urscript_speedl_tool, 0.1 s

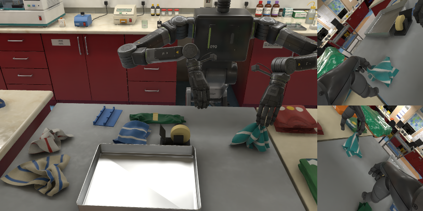R 186 592 1039, 0 100 0, 29 0 -96, 58, tips 15 10 124, 21 83 125, 4 83 125, -12 84 122, -28 86 109. L 421 599 918, -1 100 0, 54 0 84, 63, tips 15 -8 124, 21 -86 125, 4 -86 125, -13 -86 122, -27 -89 109. Base. Camera 1520, 0 51 86, 100 0 0

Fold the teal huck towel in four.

speedl(in_tool([0.000, 0.000, 0.000, 0.00, 0.00, 0.00]), a=5) # right
rq_move(101) # right
set_thumb([0.000, 0.000, 0.000]) # right
set_index([0.000, 0.000, 0.000]) # right
set_middle([0.000, 0.000, 0.000]) # right
set_ring([0.000, 0.000, 0.000]) # right
set_little([0.000, 0.000, 0.000]) # right
speedl(in_tool([0.000, 0.000, 0.000, 0.00, 0.00, 0.00]), a=5) # left
rq_move(86) # left
set_thumb([0.000, 0.000, 0.000]) # left
set_index([0.000, 0.000, 0.000]) # left
set_middle([0.000, 0.000, 0.000]) # left
set_ring([0.000, 0.000, 0.000]) # left
set_little([0.000, 0.000, 0.000]) # left
set_base([0.000, 0.000, 0.00])
